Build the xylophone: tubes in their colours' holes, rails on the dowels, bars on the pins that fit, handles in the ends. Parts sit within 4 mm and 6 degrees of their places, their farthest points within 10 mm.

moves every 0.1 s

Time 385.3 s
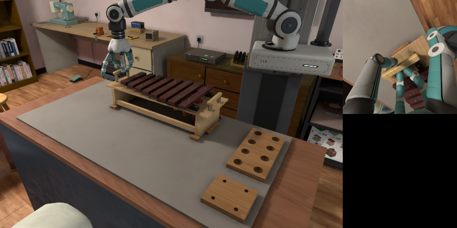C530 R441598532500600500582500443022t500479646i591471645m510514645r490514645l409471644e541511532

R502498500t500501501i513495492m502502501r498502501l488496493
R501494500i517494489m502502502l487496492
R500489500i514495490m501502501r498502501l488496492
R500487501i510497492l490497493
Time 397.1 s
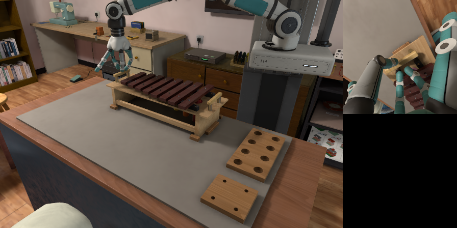C530 R441595531499600500583501444023t500481647i612464630m512516647r488516647l387463629e541511532

hold
hold
R503504501
R504509501
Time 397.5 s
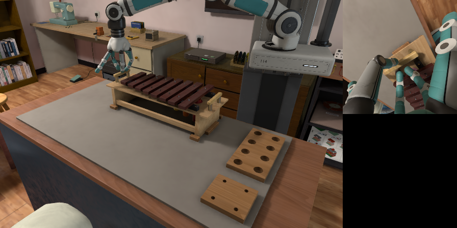C530 R441597531500600500583500444023t500481647i612464630m512516647r488516647l387463629e541511532

R504511501
R502510501
hold
R501501500
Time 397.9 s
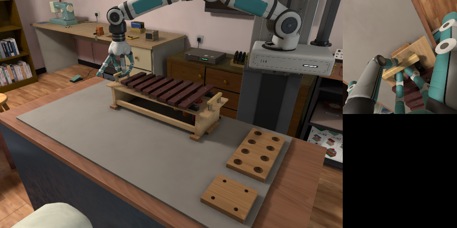C530 R442601532500600500583500444023t500481647i612464630m512516647r488516647l387463629e540512532

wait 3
Rt500503500m498497500r502497500
Rt500505500m497496500r503496500
Rt500505500m497496500r503496500
Rt500501500m496495500r503496500
